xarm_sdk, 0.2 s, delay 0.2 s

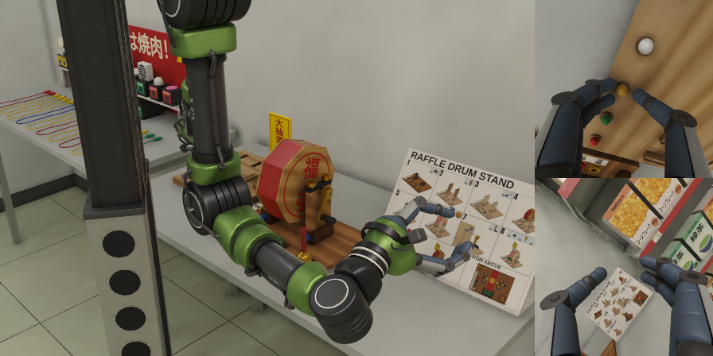R 433 -420 421, 97 25 -4, 15 -69 -71, 42, tips 0 -30 145, 12 29 147, -12 29 147. L 77 634 46, 0 0 -100, 57 82 0, 20, tips 0 19 145, 12 -18 147, -12 -18 147. Base. Camera 43 -1184 905, 12 90 -43, 99 -15 -3
right.set_servo_cartesian([433.0, -420.5, 420.9, -93.5, -44.7, -73.1])
right.set_gripper_position(284)
right.move_thumb(0.0, -30.5, 145.0)
right.move_index(11.5, 28.6, 146.6)
right.move_middle(-11.5, 29.0, 146.9)
left.set_servo_cartesian([77.5, 633.9, 46.3, -179.9, -0.2, 145.5])
left.set_gripper_position(137)
left.move_thumb(0.0, 19.4, 145.4)
left.move_index(11.5, -17.9, 146.6)
left.move_middle(-11.5, -18.0, 146.7)
base.move(0.0, 0.0, 0.0)

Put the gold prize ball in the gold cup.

right.set_servo_cartesian([432.9, -420.7, 420.9, -93.5, -44.6, -73.1])
right.set_gripper_position(283)
right.move_thumb(0.0, -30.4, 145.1)
right.move_index(11.5, 28.6, 146.5)
right.move_middle(-11.5, 29.5, 147.0)
left.set_servo_cartesian([77.5, 634.5, 39.5, -180.0, -0.2, 145.5])
left.set_gripper_position(143)
left.move_thumb(0.0, 20.0, 145.6)
left.move_index(11.5, -18.6, 147.0)
left.move_middle(-11.5, -18.8, 147.0)
base.move(0.0, 0.1, 0.0)
